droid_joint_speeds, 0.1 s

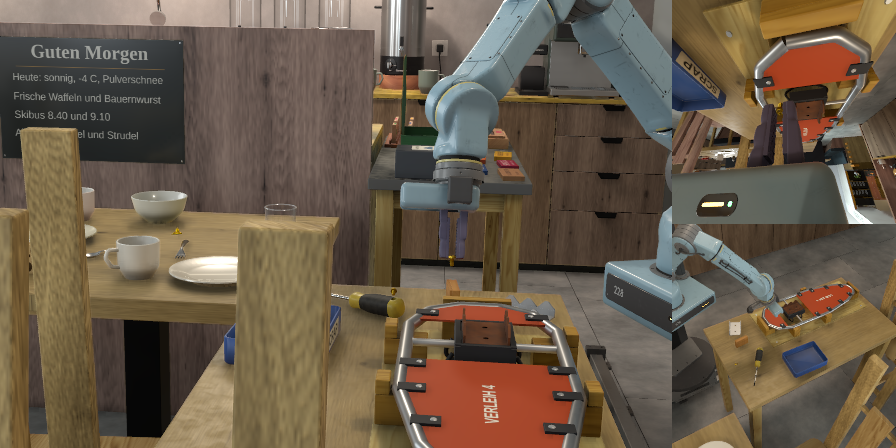R joints 2 38 27 96 -15 43 -62, 594 208 131, 12 30 -95, -95 30 -2, 9. Torso joints 486. Base. Camera 1077 1418 445, -25 -95 -21, -97 25 2

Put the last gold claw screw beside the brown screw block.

[0.52, -0.07, 0.11, 0.40, 1.09, -0.47, 0.88, 1.00, 0.000, 0.000, 0.000, 0.00]
